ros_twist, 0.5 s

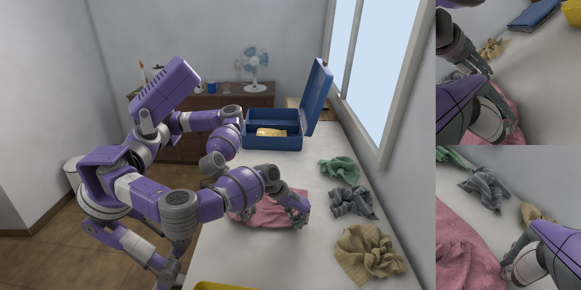R 661 -104 31, -1 0 -100, 100 3 -1, 0, tips 14 41 124, 21 53 127, 3 43 123, -13 47 121. L 485 -113 34, 1 1 -100, -99 16 0, 0, tips 15 -44 122, 20 -57 125, 5 -56 125, -12 -51 121. Base. Camera 588 -750 690, -23 84 -49, 97 22 -7

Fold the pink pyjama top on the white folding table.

right_twist: {linear: {x: 0.001, y: 0.083, z: 0.084}, angular: {x: 0.00, y: -0.03, z: 0.00}}
right_gripper: {position: 0.000}
right_thumb: {thumb_x: 0.000, thumb_y: 0.000, thumb_z: 0.000}
right_index: {index_x: 0.000, index_y: 0.000, index_z: 0.000}
right_middle: {middle_x: 0.000, middle_y: 0.000, middle_z: 0.000}
right_ring: {ring_x: 0.000, ring_y: 0.000, ring_z: 0.000}
left_twist: {linear: {x: 0.002, y: 0.100, z: 0.096}, angular: {x: 0.00, y: 0.00, z: 0.07}}
left_gripper: {position: 0.000}
left_thumb: {thumb_x: -0.002, thumb_y: -0.002, thumb_z: -0.002}
left_index: {index_x: 0.000, index_y: 0.000, index_z: 0.000}
left_middle: {middle_x: 0.000, middle_y: 0.002, middle_z: 0.001}
left_ring: {ring_x: 0.000, ring_y: 0.002, ring_z: 0.000}
cmd_vel: {linear: {x: 0.000, y: 0.000}, angular: {z: 0.000}}
